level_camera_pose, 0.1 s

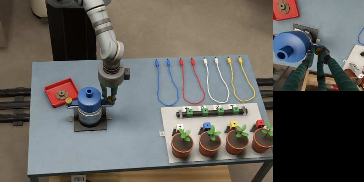R -3 1486 1027, 0 100 -1, 47 0 88, 24. Camera 1634, 6 81 58, 100 -7 0
R499872507500600499547500588024

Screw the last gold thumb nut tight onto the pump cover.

R500872507500600499585500553017
